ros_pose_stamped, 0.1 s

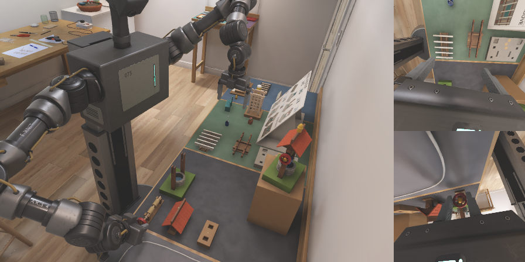R 404 -328 35, -12 70 -70, -99 -17 0, 32. L 420 240 253, 0 0 -100, 100 0 0, 110. Base. Camera 809 -685 823, -41 69 -60, 83 55 6
right_pose: {position: {x: 0.4042, y: -0.3285, z: 0.0348}, orientation: {x: -0.705, y: 0.594, z: 0.297, w: 0.248}}
right_gripper: {position: 0.0318}
left_pose: {position: {x: 0.4200, y: 0.2396, z: 0.2533}, orientation: {x: 0.708, y: 0.706, z: -0.001, w: 0.001}}
left_gripper: {position: 0.1100}
base: {forward: 0.0000, left: 0.0000, turn_left: 0.000}

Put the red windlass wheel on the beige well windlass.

right_pose: {position: {x: 0.4023, y: -0.3177, z: 0.0286}, orientation: {x: -0.705, y: 0.594, z: 0.297, w: 0.248}}
right_gripper: {position: 0.0223}
left_pose: {position: {x: 0.4197, y: 0.2401, z: 0.2533}, orientation: {x: 0.708, y: 0.706, z: -0.001, w: 0.001}}
